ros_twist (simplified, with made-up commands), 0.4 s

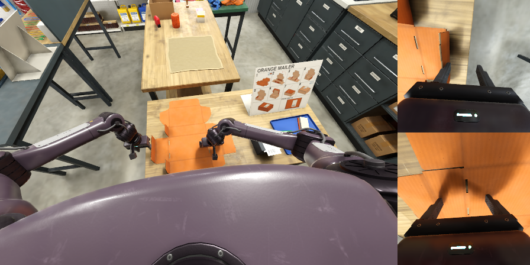R 397 -122 16, 21 0 -98, 1 100 0, 103. L 412 255 53, 1 -1 -100, 2 100 -1, 62. Base. Head -9 63. Camera 110 -9 764, 45 -7 -89, -15 -99 0

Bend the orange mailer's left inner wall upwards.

right_twist: {linear: {x: 0.012, y: 0.001, z: 0.030}, angular: {x: 0.01, y: -0.01, z: 0.00}}
right_gripper: {position: 0.104}
left_twist: {linear: {x: 0.014, y: -0.012, z: 0.020}, angular: {x: -0.11, y: -0.02, z: -0.02}}
left_gripper: {position: 0.062}
cmd_vel: {linear: {x: -0.001, y: 0.000}, angular: {z: 0.001}}
head: {pan: 0.00, tilt: 0.00}
